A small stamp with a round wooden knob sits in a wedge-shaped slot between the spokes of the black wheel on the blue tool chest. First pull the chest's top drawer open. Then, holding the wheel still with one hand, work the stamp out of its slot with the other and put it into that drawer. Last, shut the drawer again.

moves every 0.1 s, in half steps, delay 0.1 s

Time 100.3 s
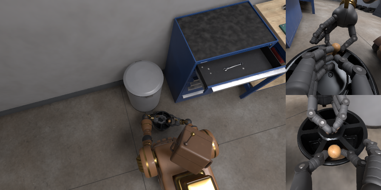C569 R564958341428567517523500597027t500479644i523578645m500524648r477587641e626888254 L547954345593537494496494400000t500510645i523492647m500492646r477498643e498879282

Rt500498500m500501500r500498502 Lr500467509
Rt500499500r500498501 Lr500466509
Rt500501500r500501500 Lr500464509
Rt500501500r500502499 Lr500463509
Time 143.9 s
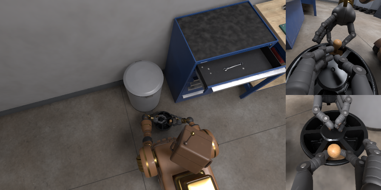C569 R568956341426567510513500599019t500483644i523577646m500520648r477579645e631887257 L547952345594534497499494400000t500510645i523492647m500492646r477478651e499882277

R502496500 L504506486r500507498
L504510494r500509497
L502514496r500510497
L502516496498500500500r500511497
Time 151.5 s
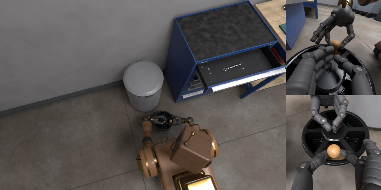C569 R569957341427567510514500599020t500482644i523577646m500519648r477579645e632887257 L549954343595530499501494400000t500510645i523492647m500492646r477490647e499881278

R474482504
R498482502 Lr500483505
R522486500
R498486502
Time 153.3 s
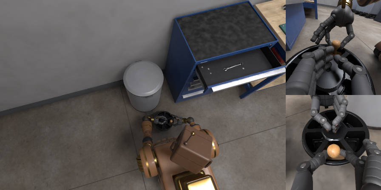C569 R569956341427567510514500599020t500482645i523577646m500519647r477579645e632887258 L549953344595530499501494400000t500510645i523492647m500492646r477490648e498881279

R498484502 Lr500487504
R522486500
R498486502
R474484504
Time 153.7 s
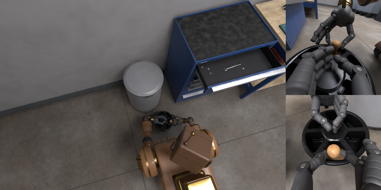C569 R569956341427567510514500599020t500482645i523577646m500519647r477579645e631887257 L549954344595530499501494400000t500510645i523492647m500492646r477491647e499881278

R498484502 Lr500487504
R524486500
R500486502
R474484504
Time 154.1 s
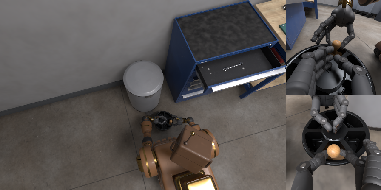C569 R569956341427567510513500599020t500482645i523577646m500519647r477579645e632887257 L549953344595530499501494400000t500510645i523492647m500492646r477491647e499881278

R498484502
R524486500
R500486502
R474484504
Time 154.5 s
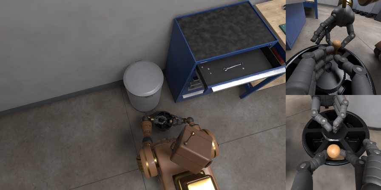C569 R569956341427567510513500599020t500482645i523577646m500519647r477579645e631887257 L549953344595530499501494400000t500510645i523492647m500492646r477490647e499881278

R498484502 Lr500488504
R524486500 Lr500487505
R500486502
R474484504
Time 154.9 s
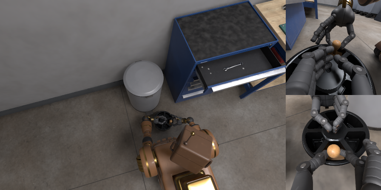C569 R569956341427567510513500599020t500482645i523577646m500519647r477579645e631887257 L549953344595530499501494400000t500510645i523492647m500492646r477491647e499881278

R498484502
R524486500
R500486502
R474484504
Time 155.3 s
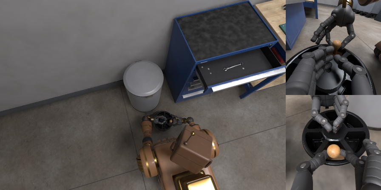C569 R569956341427567510513500599020t500482645i523577646m500519647r477579645e631887257 L549953344595530499501494400000t500510645i523492647m500492646r477491647e499881278

R498484502
R524488500
R500488502 Lr500487505
R474484504
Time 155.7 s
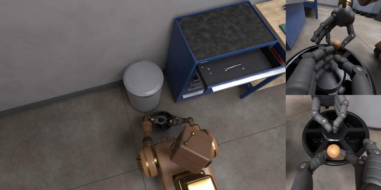C569 R569956341427567510513500599020t500482645i523577646m500519647r477579645e631887257 L549954344595530499501494400000t500510645i523492647m500492646r477491647e499881278

R498482502
R524486500 Lr500487505
R500488502
R474484504
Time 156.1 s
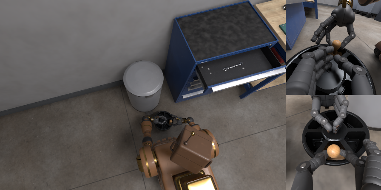C569 R569956341427567510513500599020t500482645i523577646m500519647r477579645e631887257 L549953344595530499501494400000t500510645i523492647m500492646r477491647e499881278

R498484502
R524486500
R500488502
R474484504
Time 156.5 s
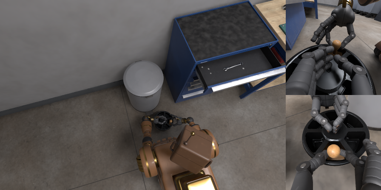C569 R569956341427567510513500599020t500482645i523577646m500519647r477579645e631887257 L549953344595530499501494400000t500510645i523492647m500492646r477491647e499881278

R498484502
R524486500
R500488502
R474484504
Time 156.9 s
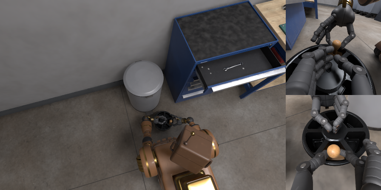C569 R569956341427567510513500599020t500482645i523577646m500519647r477579645e631887257 L549953344595530499501494400000t500510645i523492647m500492646r477491647e499881278

R498484502 Lr500488504
R524486500
R500488502
R474484504
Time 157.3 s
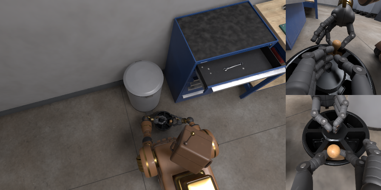C569 R569956341427567510513500599020t500482645i523577646m500519647r477579645e631887257 L549953344595530499501494400000t500510645i523492647m500492646r477491647e499881278

R498484502
R524488500
R500488502 Lr500488505
R474484504
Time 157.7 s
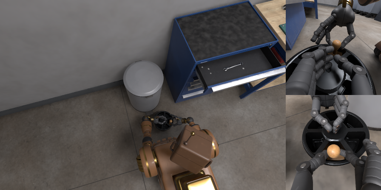C569 R569956341427567510513500599020t500482645i523577646m500519647r477579645e631887257 L549954344595530499501494400000t500510645i523492647m500492646r477491647e499881278

R498484502
R524488500
R500488502
R474484504
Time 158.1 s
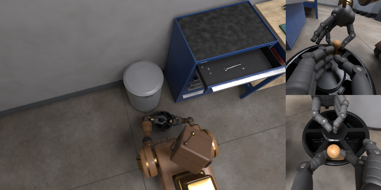C569 R569956341427567510513500599020t500482645i523577646m500519647r477579645e631887257 L549954344595530499501494400000t500510645i523492647m500492646r477491647e499881278

R498484502
R524486500
R500488502
R474484504
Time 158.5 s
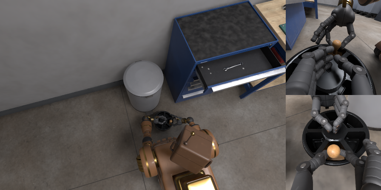C569 R569956341427567510513500599020t500482645i523577646m500519647r477579645e631887257 L549953344595530499501494400000t500510645i523492647m500492646r477491647e499881278

R498484502
R524488500
R500488502
R474484504
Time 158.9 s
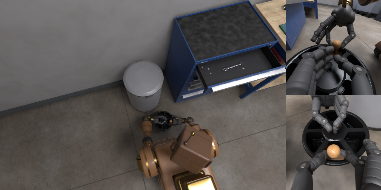C569 R569956341427567510513500599020t500482645i523577646m500519647r477579645e631887257 L549954344595530499501494400000t500510645i523492647m500492646r477491647e499881278

R498484502
R524488500
R500488502
R474484504
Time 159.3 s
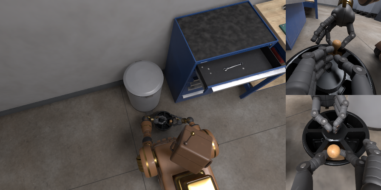C569 R569956341427567510513500599020t500482645i523577646m500519647r477579645e631887257 L549954344595530499501494400000t500510645i523492647m500492646r477491647e499881278

R498484502
R524488500
R500488502 Lr500488504
R474484504
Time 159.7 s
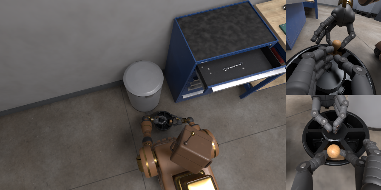C569 R569956341427567510513500599020t500482645i523577646m500519647r477579645e631887257 L549954344595530499501494400000t500510645i523492647m500492646r477491647e499881278

R498484502
R528488500
R516488500
R494484502
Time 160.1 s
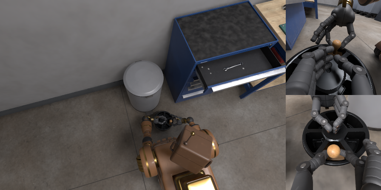C569 R569956341427567510513500599020t500482645i523577646m500519647r477579645e632887258 L549953344595530499501494400000t500510645i523492647m500492646r477490647e499881278

R490484502
hold
Lr500489504
hold
R500488502
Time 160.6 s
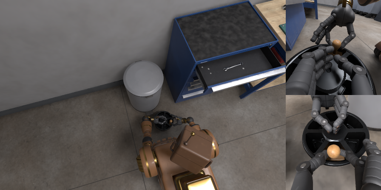C569 R568955341427567510513500599020t500482645i523577646m500519647r477579645e631887257 L549953344595530499501494400000t500510645i523492647m500492646r477491647e499881278

R512488500
R516488498
R490486502 Lr500490504
R470484504
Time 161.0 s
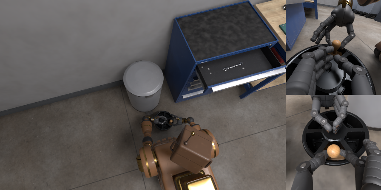C569 R568956341427567510513500599019t500482644i523577646m500519647r477579645e631887257 L549953344595530500501494400000t500510645i523492647m500492646r477491647e498881279

R498486502 Lr500490504
R524488500
R500488502
R474484504
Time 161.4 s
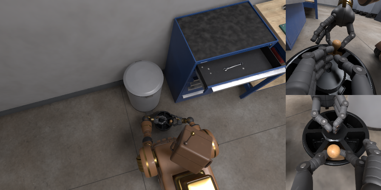C569 R568956341427567510513500599019t500482644i523577646m500519647r477579645e631887257 L549953344595530500501494400000t500510645i523492647m500492646r477492647e499881278

R498484502
R524488500
R500488502
R476486504 Lr500489504
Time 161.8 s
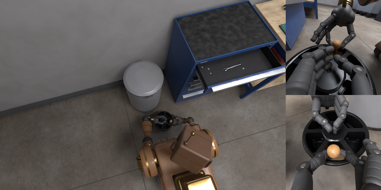C569 R568956341427567510513500599019t500482644i523577646m500519647r477579645e631887257 L549953344595531500501494400000t500510645i523492647m500492646r477492647e499881278

R500486502 Lr500489504
R524488500
R500488502
R474484504 Lr500489504
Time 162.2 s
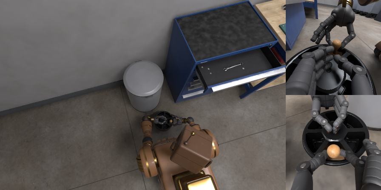C569 R568956341427567510513500599019t500482644i523577646m500519647r477579645e631887257 L549953344595531500501494400000t500510645i523492647m500492646r477492647e499881278

R500484502
R524488500
R500490502
R474486504
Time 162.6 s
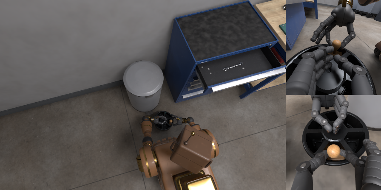C569 R568956341427567510513500599019t500482644i523577646m500519647r477579645e631887257 L549953344595531500501494400000t500510645i523492647m500492646r477491647e499881278

R500484502
R524488500
R500488502
R476484504
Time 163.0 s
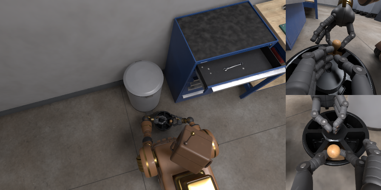C569 R568956341427567510513500599019t500482644i523577646m500519647r477579645e631887258 L549953344595531500501494400000t500510645i523492647m500492646r477491647e499881278

R500484502
R524488500
R500490502
R476486504 Lr500489504
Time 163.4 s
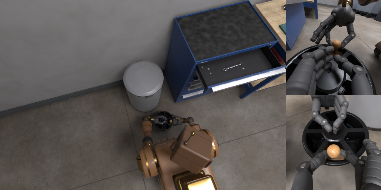C569 R568956341427567510513500599019t500482644i523577646m500519647r477579645e631887258 L549953344595531500501494400000t500510645i523492647m500492646r477491647e499881278

R500484500
R524488498
R500488502
R476486504
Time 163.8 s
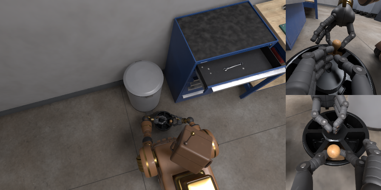C569 R568956341427567510513500599019t500482644i523577646m500519647r477579645e631887257 L549953344595531500501494400000t500510645i523492647m500492646r477491647e499881278

R500486502
R524488500
R500488502
R476484504
